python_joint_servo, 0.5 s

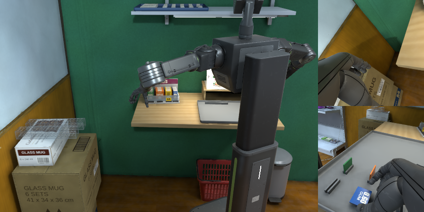R joints 33 81 -86 91 -38 56 96, 232 -353 39, -51 25 -83, 44 90 0, 26, tips 13 13 104, 13 66 105, 5 37 63, -8 34 55, -18 33 50. L joints 94 109 -121 134 33 -55 71, 342 429 181, 0 0 -100, -90 -43 0, 81, tips 13 10 103, 18 -89 104, 3 -90 105, -11 -90 102, -24 -88 86. Torso joints 837. Base. Camera -1027 942 802, 83 -38 -40, -42 -91 0
right.servo_j([0.574, 1.413, -1.509, 1.584, -0.670, 0.969, 1.672])
right.gripper.move(0.026)
right.move_thumb(0.013, 0.013, 0.104)
right.move_index(0.013, 0.066, 0.105)
right.move_middle(0.005, 0.037, 0.063)
right.move_ring(-0.008, 0.034, 0.055)
right.move_little(-0.018, 0.033, 0.050)
left.servo_j([1.647, 1.905, -2.107, 2.347, 0.578, -0.955, 1.241])
left.gripper.move(0.081)
left.move_thumb(0.013, 0.010, 0.103)
left.move_index(0.018, -0.089, 0.104)
left.move_middle(0.003, -0.090, 0.105)
left.move_ring(-0.011, -0.090, 0.102)
left.move_little(-0.024, -0.088, 0.086)
torso.move(0.837)
base.move(0.000, 0.000, 0.000)

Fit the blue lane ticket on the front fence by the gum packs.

right.servo_j([0.562, 1.382, -1.513, 1.550, -0.669, 0.962, 1.657])
right.move_middle(0.005, 0.037, 0.062)
right.move_little(-0.017, 0.033, 0.049)
